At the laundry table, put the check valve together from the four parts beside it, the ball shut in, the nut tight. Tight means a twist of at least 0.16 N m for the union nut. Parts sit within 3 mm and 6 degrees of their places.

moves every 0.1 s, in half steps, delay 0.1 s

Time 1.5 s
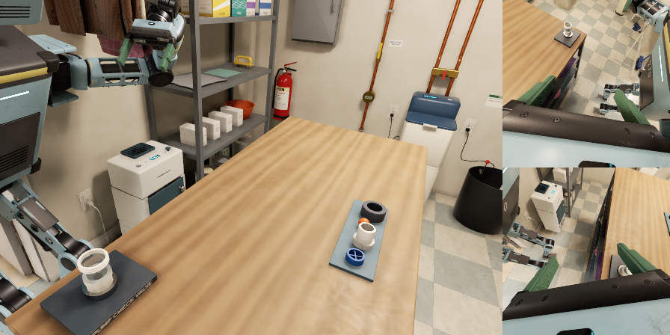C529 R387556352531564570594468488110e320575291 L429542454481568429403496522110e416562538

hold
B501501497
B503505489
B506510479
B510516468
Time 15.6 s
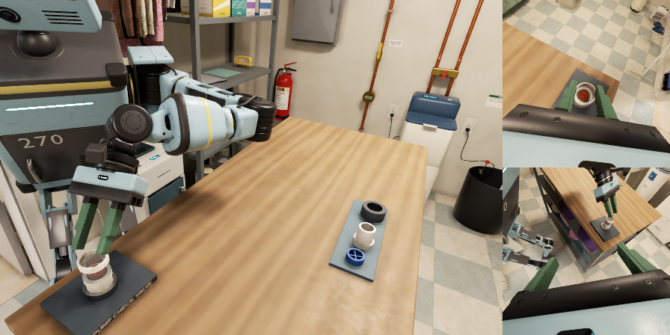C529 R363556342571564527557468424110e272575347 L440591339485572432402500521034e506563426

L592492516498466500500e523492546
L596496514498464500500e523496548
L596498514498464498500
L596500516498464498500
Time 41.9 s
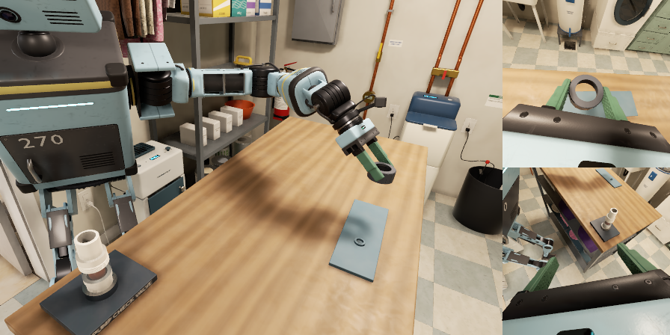C529 R363556342571564527557468424110e272575347 L581584399557564449434499425057e513557494

L401484458500518500500
L399496454500520500500
L399498454500520500500
L397500454500520502500
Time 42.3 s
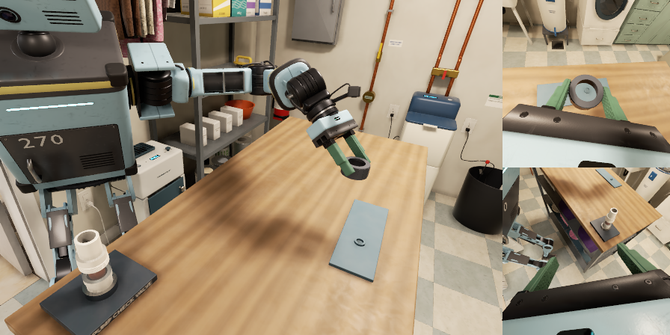C529 R363556342571564527557468424110e272575347 L560578389551564442425500434057e513556495

L397498454500520502500
L397498456500520500500
L397498456500520500500e511504468
L397496456500518500500e509506460
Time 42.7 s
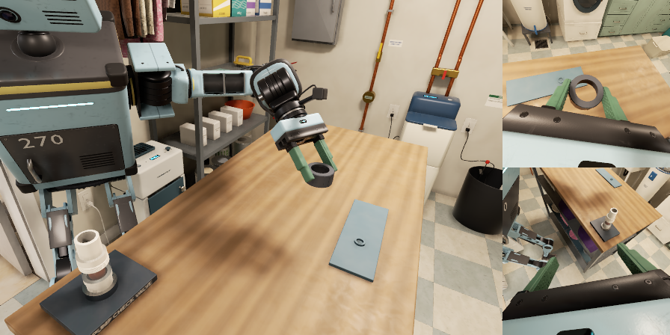C529 R363556342571564527557468424110e272575347 L537578380542564435416500446057e514557491

L397494454500518500500e511508452
L397498456500520502500e509508448
L397498456500520500500e509510444
L397498456500520500500e507512434
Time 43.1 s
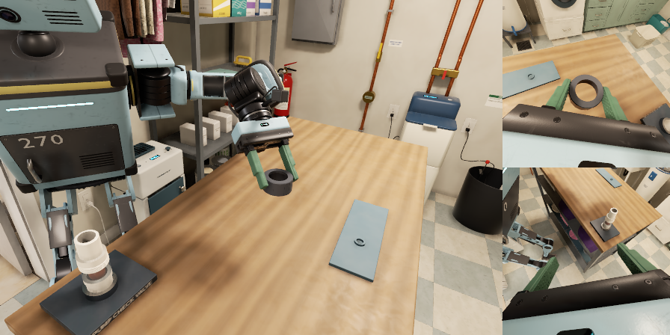C529 R363556342571564527557468424110e272575347 L515577370532564430409500458057e516559481

L397498456500520500500e505512430
L397496456500520500500e501508424
L397496456500520500500e497506420
L395498458500518500500e491506412
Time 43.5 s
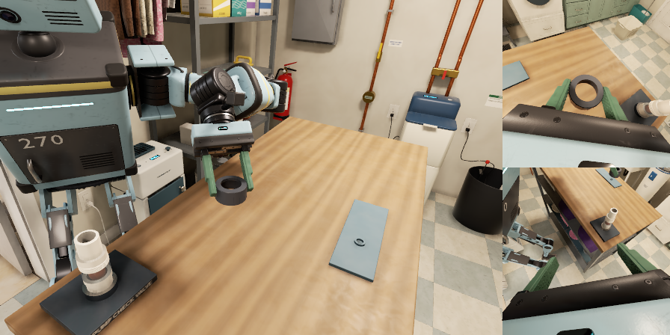C529 R363556342571564527557468424110e272575347 L492576360521564426404500472057e517561466

L395498458500518500500e486508410
L397496458500520502500e481504412
L397496458500520502500e477502414
L397498458500520500500
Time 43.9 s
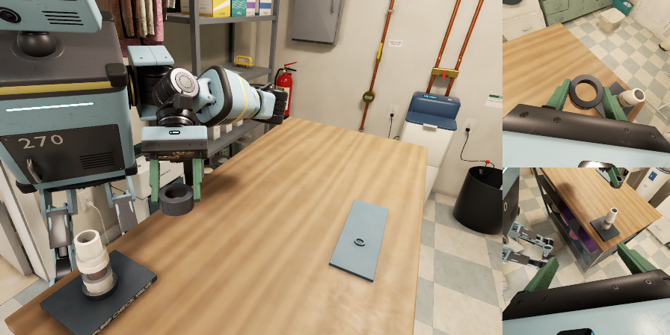C529 R363556342571565527557468424110e272575347 L470576351510564424401500486057e515562446

L397498458500520500500
L399500458500518500500
L407504464498516500500e461500429
L438518477498512500500
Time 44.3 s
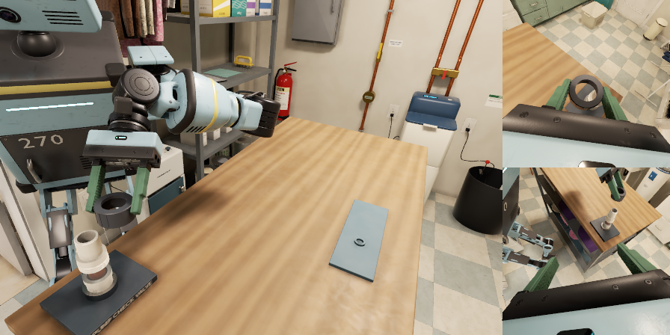C529 R363556342571565527557468424110e272575347 L448576341499565424400500501057e507563427

L472528490500506500500
L492522496
L498512498
hold
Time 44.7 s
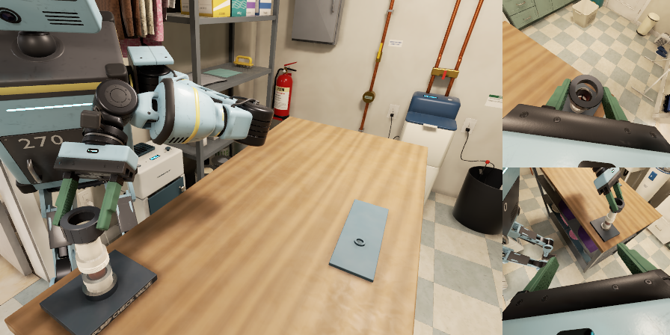C529 R363556342571564527557468424110e272575347 L439580338495564424400500506057e503565421

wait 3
L500500500
hold
hold
L500514502
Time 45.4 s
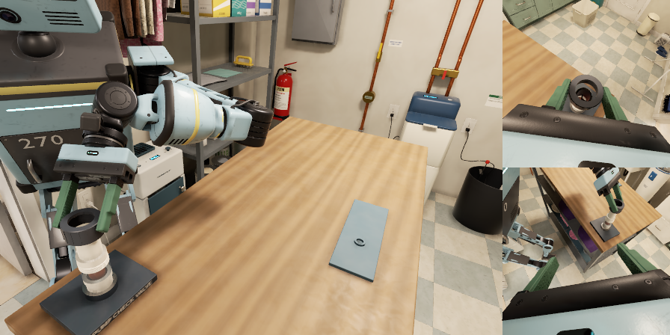C529 R363556342571564527557468424110e272575347 L439580338495564424400500506057e503566421

L500526502
L500532500
L500534500
L500536500
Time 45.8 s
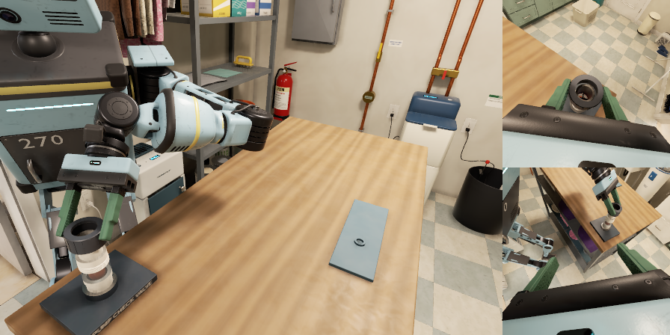C529 R363556342571564527557468424110e272575347 L439586338495564424400500506057e503568422

L500532500
L500528500
L498524500
L498516500
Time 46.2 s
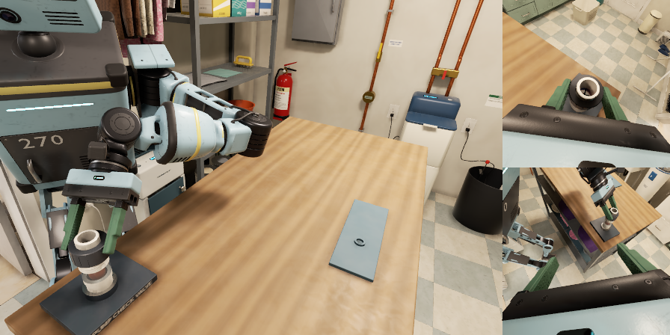C529 R363556342571564527557468424110e272575347 L439593338495564424400500506057e503573423

L500508500
hold
L500500502
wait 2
L500500502500500500515
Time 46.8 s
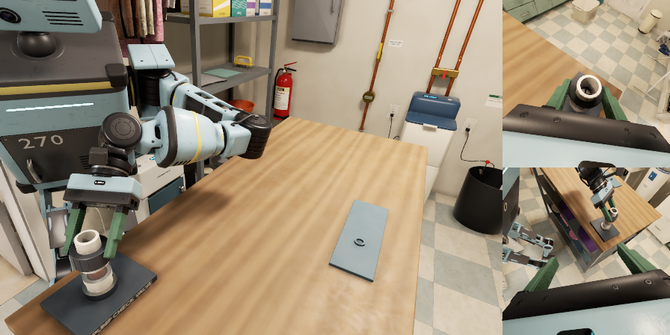C529 R363556342571564527557468424110e272575347 L439594338495564424400500506057e503574423

hold
L500500500
hold
L500502500504500500500
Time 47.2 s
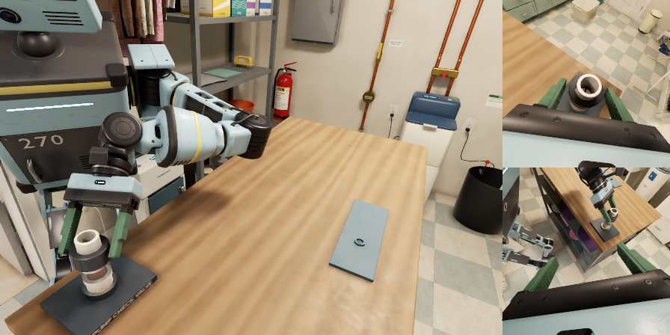C529 R363556342571564527557468424110e272575347 L439594338495564424400500506072e503574423

L500502500510500498500
L500502500518500498500e496474484
L500504500526500500500
L500504502532500499500
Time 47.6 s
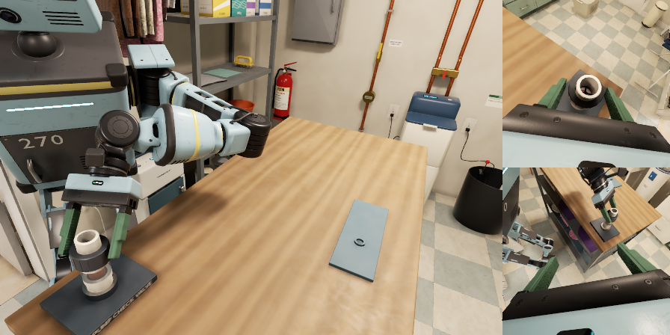C529 R363556342571564527557468424110e272575347 L439595338496570429400500506072e502572421

L500504502534500497500
L500504502534500497500
L500504504534500497500
L500504504534500497500
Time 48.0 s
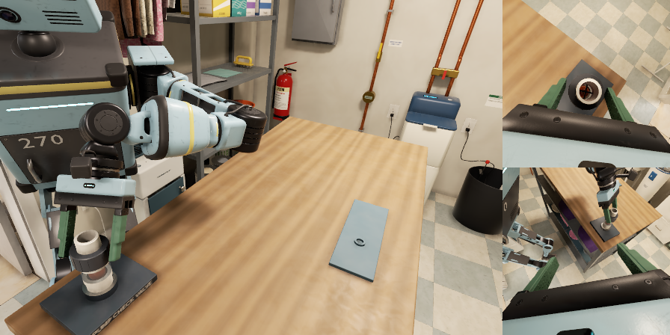C529 R363556342571564527557468424110e272575347 L439596338497585448400500506072e499566415

L500502504534500497500
L500502504534500497500
L500502504534500497500
L500502504534500497500
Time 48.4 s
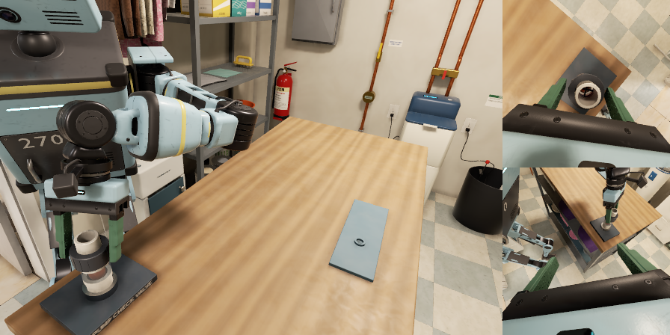C529 R363556342571564527557468424110e272575347 L439596339498596471400500507072e493562408

L500500504532500497500
L500500504526500498500
L500500502518500498500e482478484
L500498500512500500500
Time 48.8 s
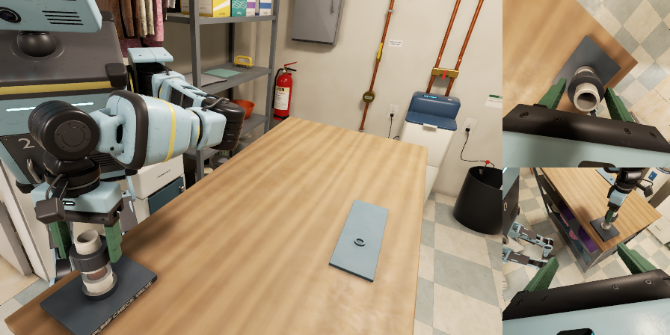C529 R363556342571564527557468424110e272575347 L439597340499600494400500507072e486559402

L502498500e496484496
Le500488500
hold
hold
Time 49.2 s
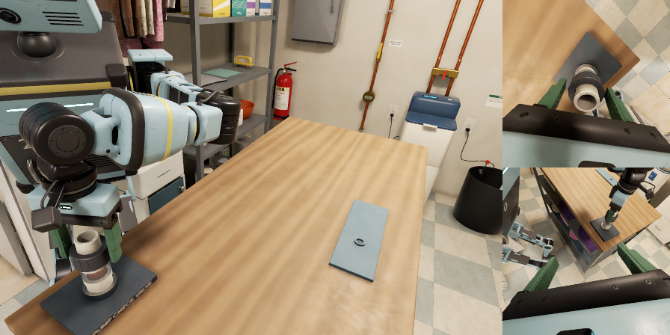C529 R363556342571564527557468424110e272575347 L439596340499600500400499507072e485555401

hold
hold
L500500500500500500460
L500500500500500500460
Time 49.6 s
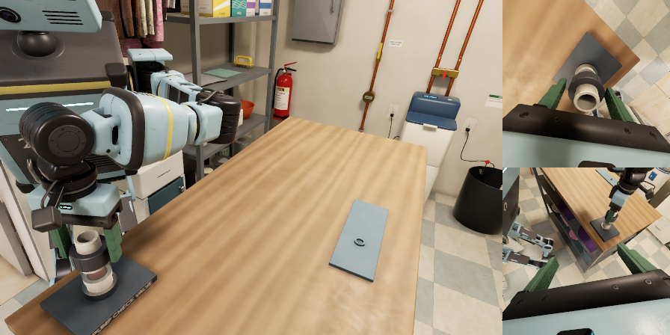C529 R363556342571564527557468424110e272575347 L439597340499600500400500507072e485555401

L500500500500500500460
L500500500500500500460
L500500500500504500490
L500500500500522500490
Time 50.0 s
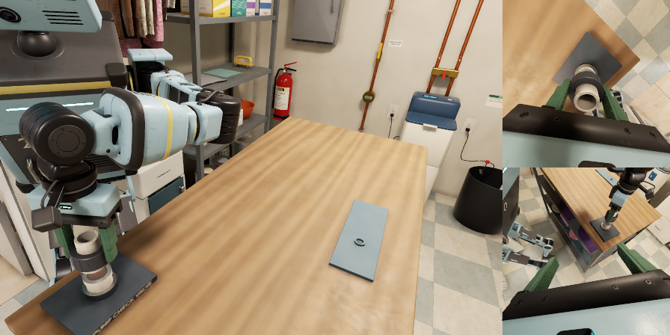C529 R363556342571564527557468424110e272575347 L439596340499600500400499507057e485555401

L500500500500548498490
L500500500500574498500
L500502500500594498500
L500502500500602498500
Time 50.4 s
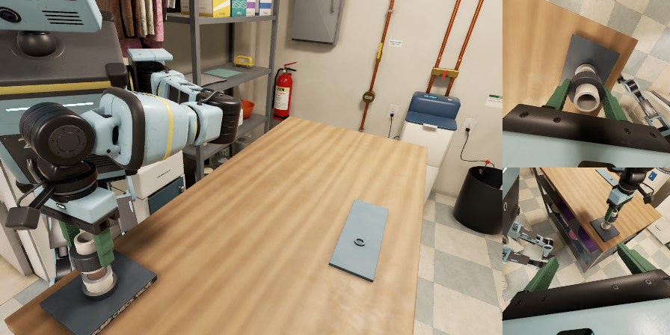C529 R363556342571564527557468424110e272575347 L439597340499600500412499548057e485555401

L500502500500604498500
L500502500500604498500
L500502500500604498500
L500502502500604498500
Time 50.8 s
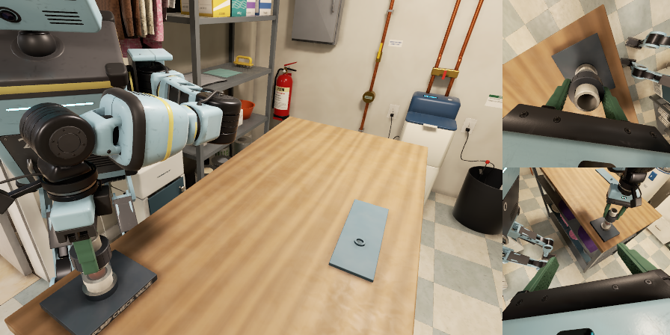C529 R363556342571564527557468424110e272575347 L439597340499600501472499596057e485555401

L500502502498602498500
L500502502498602498500
L500502502498604498500
L500502502498604498500
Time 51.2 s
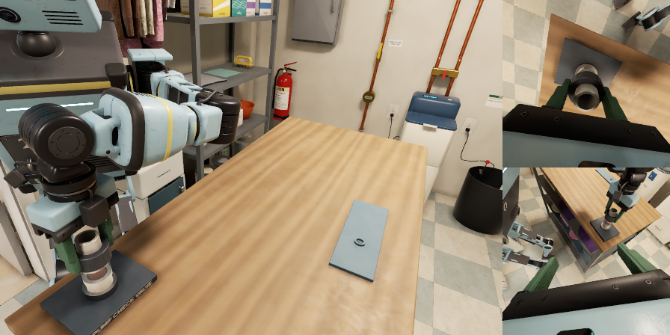C529 R363556342571564527557468424110e272575347 L439597340499600501547500588057e485555401

L500502502500604498500
L500502502500604498500
L500502502500604498500
L500502502500604498500
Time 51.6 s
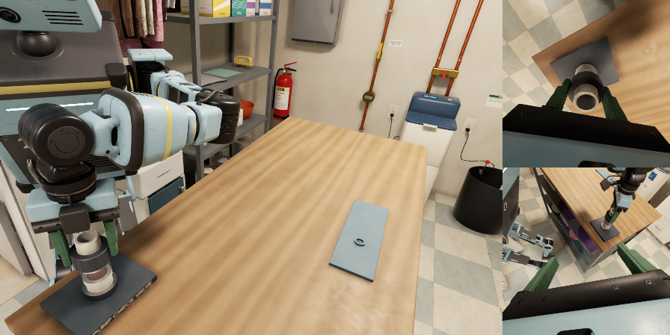C529 R363556342571564527557468424110e272575347 L439597340500600500596500529057e485555401

L500502502500600498500
L500502502500584498500
L500502502500562498511
L500502502500534498500
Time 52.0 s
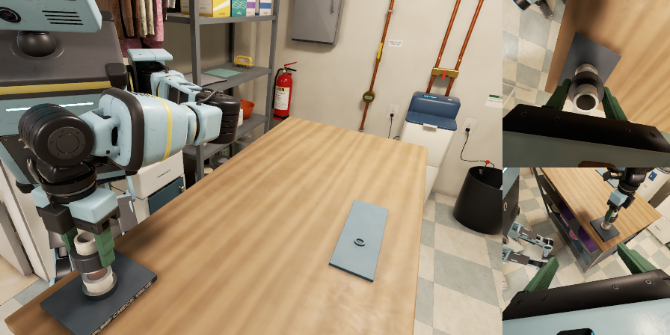C529 R363556342571564527557468424110e272575347 L439597340499600500593501463057e485555401

L500502502500512498500
hold
L500498500498496500500
L500498500500476500500
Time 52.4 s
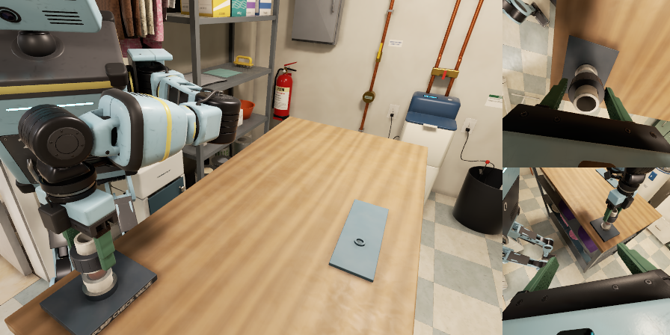C529 R363556342571564527557468424110e272575347 L439597340500600500589500454068e485555401

L502500500500452500500
L500500500500428500500
L500500500500408500500
L500500500500400500500
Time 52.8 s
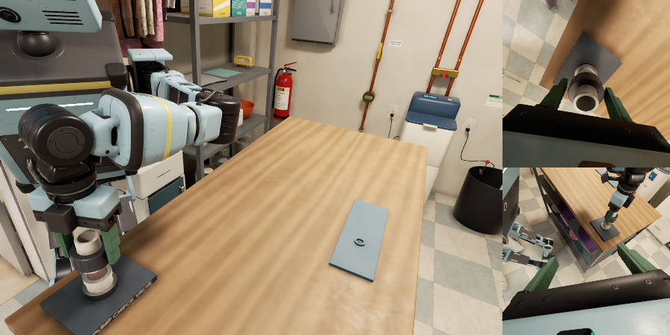C529 R363556342571564527557468424110e272575347 L439597340500600500600500494068e485555401

L500500500498398502500
L500500500498398502500e504494504
L500500500500400500500
L500500500500400500500
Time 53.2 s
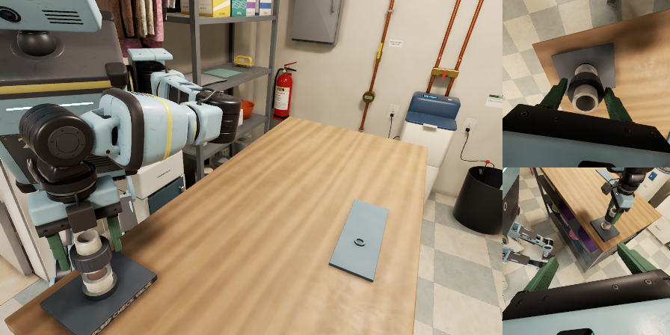C529 R363556342571564527557468424110e272575347 L439597340500600500576500565068e485555401

L500500500500398502500
L500500500500398502500
L500500500500400500500
L500500500500400500500
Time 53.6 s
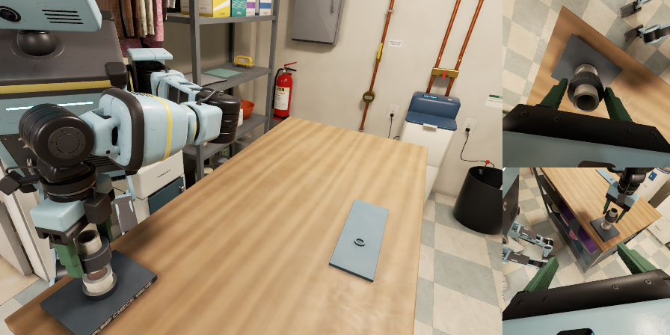C529 R363556342571564527557468424110e272575347 L439597340500600501509499600068e485555401

L500500500498398500500
L500500500498398500500
L500500500500400502500
L500500500500400502500
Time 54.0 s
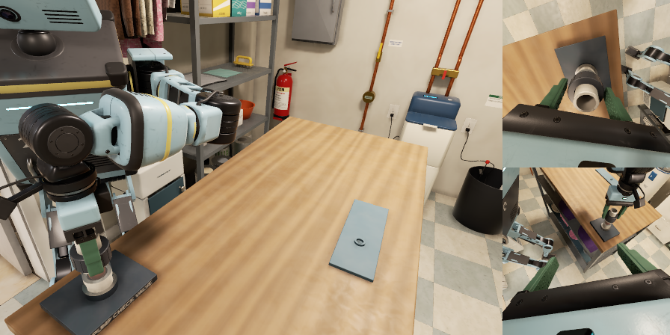C529 R363556342571564527557468424110e272575347 L439597340500600500438500578068e485555401

L500500500500398500500
L500500500500398500500
L500500500500400500500
L500500500500400500500e502496502
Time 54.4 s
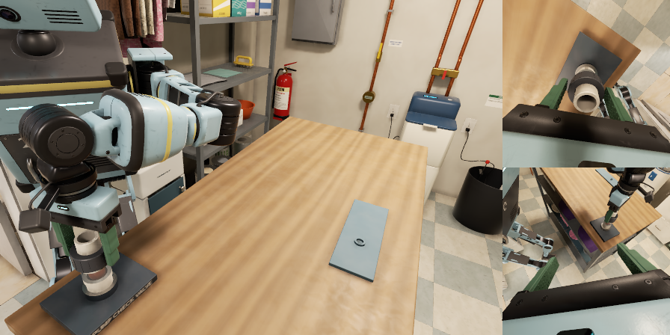C529 R363556342571564527557468424110e272575347 L439597340500600500401500513068e485556401

L500500500498398500500
L500500500498398500500
L500500500500400502500
L500500500500400502500
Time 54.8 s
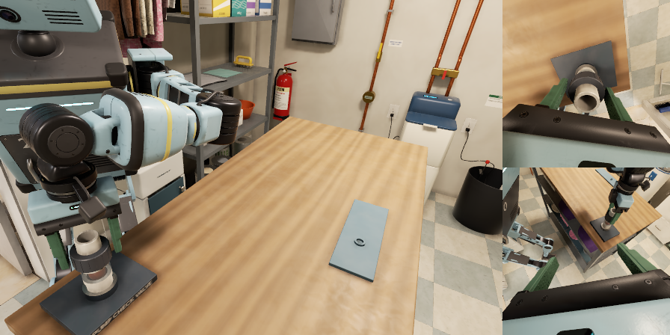C529 R363556342571564527557468424110e272575347 L439597340500600499419500441068e485556401

L500500500500398500500
L500500500500398500500
L500500500500402502500
L500500500500418502500
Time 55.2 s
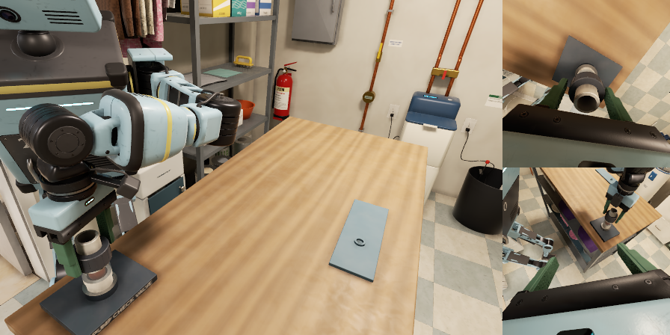C529 R363556342571564527557468424110e272575347 L439597340500600500482500402068e485556401

L500500500500440500500
L500500500500468500500
L500500500500490500500
L500500500500498500500
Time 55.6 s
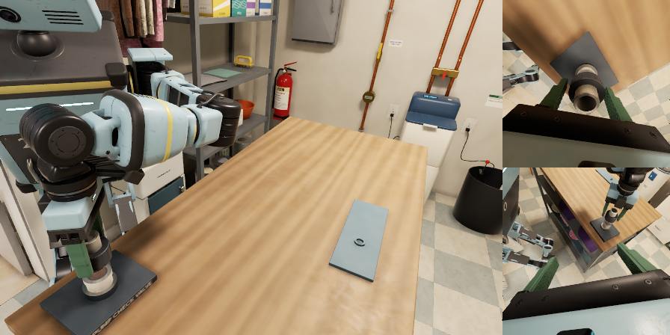C529 R363556342571564527557468424110e272575347 L439597340500600500520500402068e485557401

hold
hold
L500500500500500500460
L500500500500500500460
L500500500500500500460
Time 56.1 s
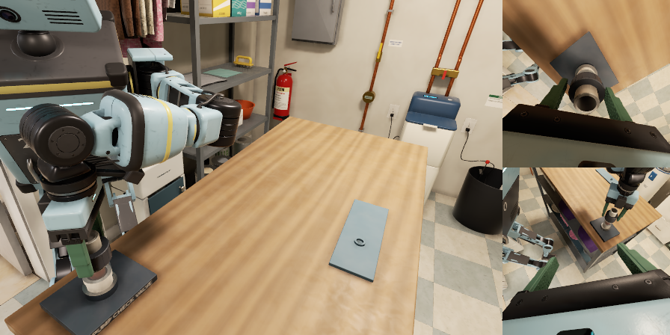C529 R363556342571564527557468424110e272575347 L439597340500600500520500402064e485557401

L500500502500502500490
L500500502500504500490
L500500502500524500490
L500500502500548500500
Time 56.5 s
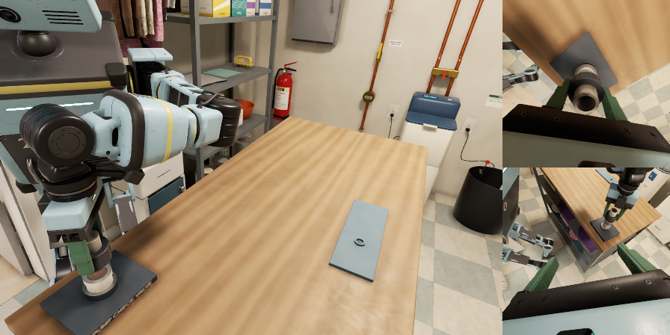C529 R363556342571564527557468424110e272575347 L439597340500600500519500402057e485557401

L500500502500574498500
L500500502500592498500
L500500502500600498500
L500500502500602498500
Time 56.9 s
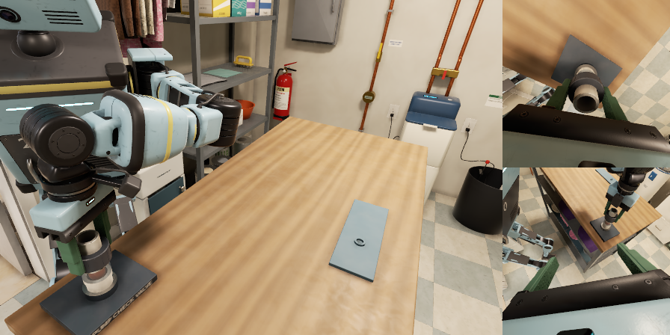C529 R363556342571564527557468424110e272575347 L439597340500600500469499405057e485557401

L500500502500604498500
L500500502500604498500
L500500502500602498500
L500500502502602498500
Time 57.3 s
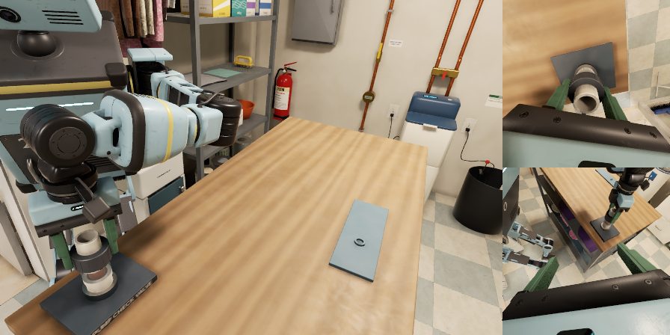C529 R363556342571564527557468424110e272575347 L439597340499600499412499453057e485556401

L500500502502604498500
L500500502500602498500
L500500502500602498500
L500500502500602496500
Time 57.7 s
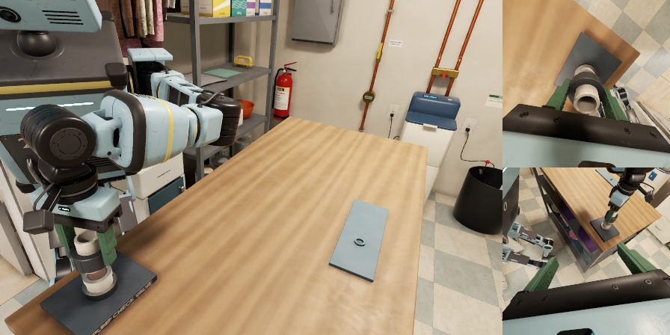C529 R363556342571564527557468424110e272575347 L439597340499600500404499528057e485556401

L500500502500602496500
L500500502500602496500
L500500502500602498500
L500500502498602498500
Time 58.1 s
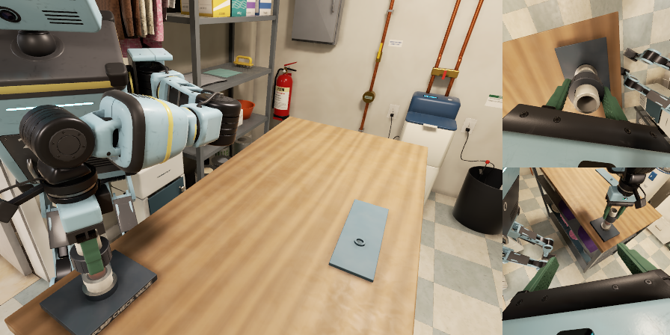C529 R363556342571564527557468424110e272575347 L439597340499600501450499587057e484556401

L500500502498602498500
L500500502498602498500
L500500502498602498500
L500500502498600498500
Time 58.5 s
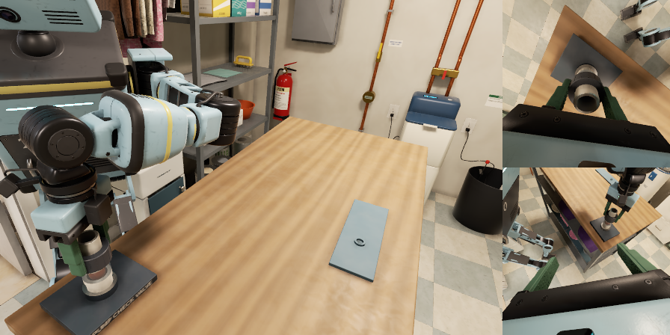C529 R363556342571564527557468424110e272575347 L439597340500600501525499597057e484556401

L500500500498600500500
L500500500500602500500
L500500500500602500500
L500500502500602500500
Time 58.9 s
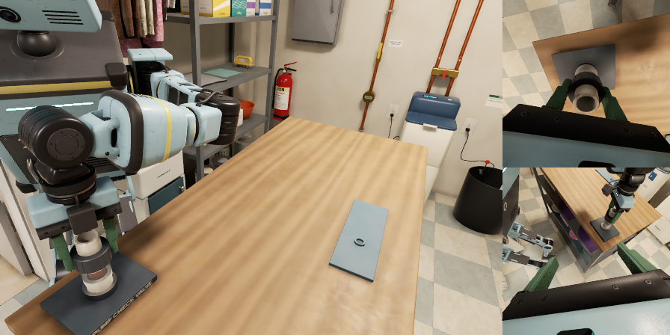C529 R363556342571564527557468424110e272575347 L439598340500600500585500553056e484556401

L500502502500602500500
L500502500500598498500
L500500500500582498500
L500500500500562500512
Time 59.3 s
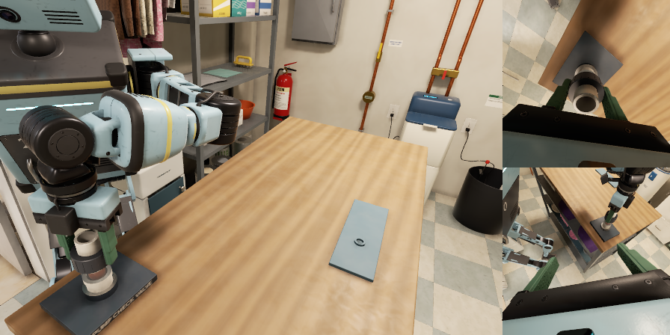C529 R363556342571564527557468424110e272575347 L439598340500600500598500480056e485556401

L500500500500534498500
hold
hold
L500500500500496500500
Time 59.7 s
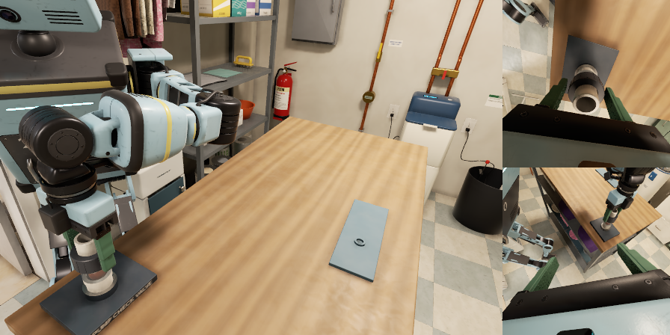C529 R363556342571564527557468424110e272575347 L439598340500600500588500453068e485556401

L500500500500476500500
L500500500500452500500
L500500500500428502500
L500500500500410502500e502496502
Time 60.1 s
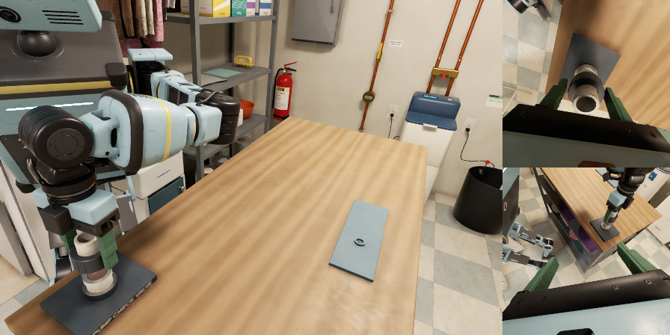C529 R363556342571564527557468424110e272575347 L439598340501600500595499470068e484556401

L500500500500400500500
L500500500500398500500
L500500500498400500500
L500500500498400500500
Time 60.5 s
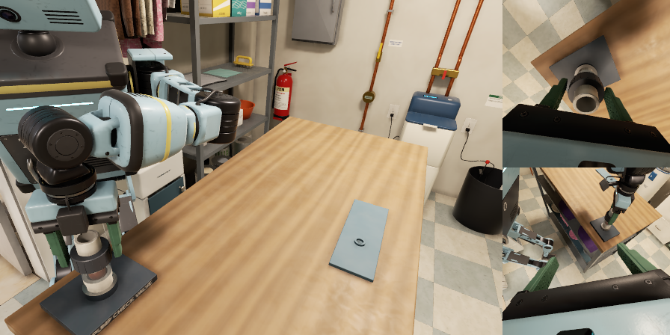C529 R363556342571564527557468424110e272575347 L439598340500600501592500540068e484555401

L500500500500398502500
L500500500500398502500
L500500500500400500500
L500500500500400500500
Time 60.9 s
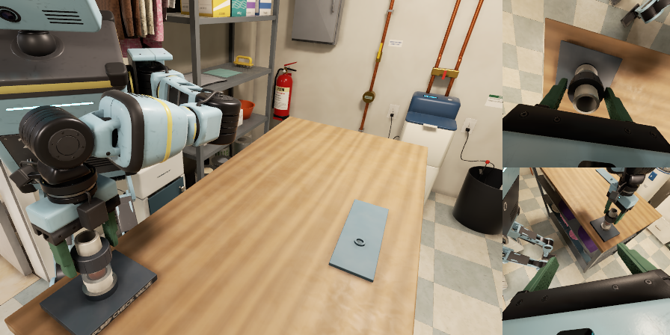C529 R363556342571564527557468424110e272575347 L439598340500600500538500592068e485556401

L500500500500400500500
L500502500500400500500
L500500500498398500500
L500500500498398500500e504496504
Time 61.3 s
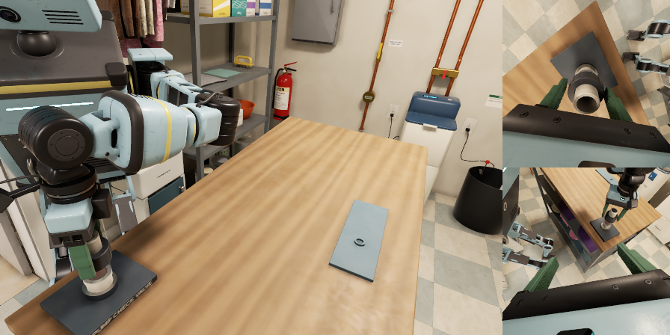C529 R363556342571564527557468424110e272575347 L439598340500600501464499593068e484556400

L500500500500400502500
L500500500500400502500
L500500500500398500500
L500500500500398500500
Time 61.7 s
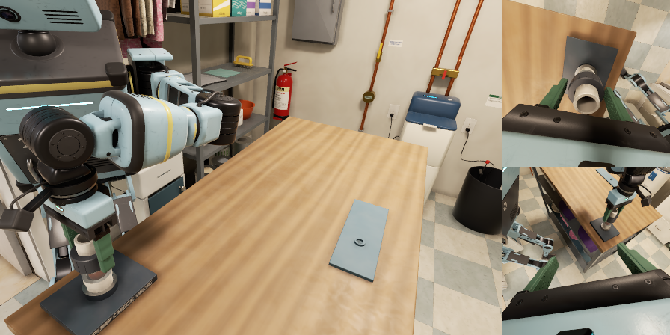C529 R363556342571564527557468424110e272575347 L439598340500600500410499543068e485556401

L500500500500400500500
L500500500500400500500
L500500500498400500500
L500500500498400500500
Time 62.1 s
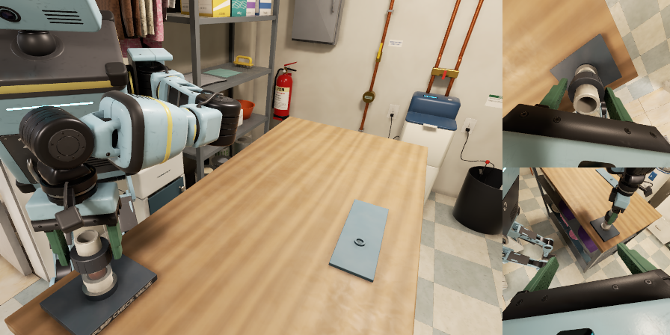C529 R363556342571564527557468424110e272575347 L439598340500600500405500468068e484556401

L500500500500398502500
L500500500500398502500
L500500500500400500500e502494502
L500500500500402500500
